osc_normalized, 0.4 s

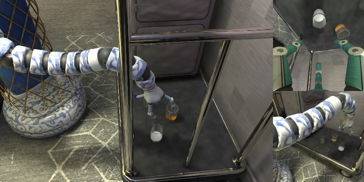R 889 139 499, 34 22 -91, -4 98 22, 94, tips 0 -55 147, 47 28 147, -47 28 147. Camera 1207 -490 1307, -43 57 -70, 80 60 0

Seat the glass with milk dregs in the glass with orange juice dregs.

[0.001, 0.001, -0.221, 0.000, 0.000, 0.000, -0.32, 0.000, 0.000, 0.000, 0.000, 0.000, 0.000, 0.000, 0.000, 0.000]
